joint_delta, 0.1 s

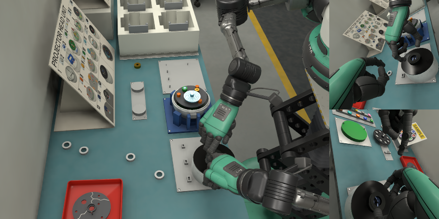R joints 85 0 -88 96 51 -66 47, 384 229 902, 0 0 -100, 59 80 0, 30, tips 18 17 116, 16 81 120, 5 45 90, -10 38 74, -20 37 63. L joints -12 52 40 115 99 -83 -47, 393 375 950, 14 -17 -97, -60 77 -22, 0, tips 33 -78 95, 29 -110 122, 5 -40 64, -10 -37 59, -22 -38 55. Torso joints 231. Base. Camera 502 860 1672, 3 -71 -71, -100 -4 0

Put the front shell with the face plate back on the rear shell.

R500500500500500500500558t499474508i504524504m499554535r496562549l493544546 Lt500499500i500500500m500501501r500500500l500500500
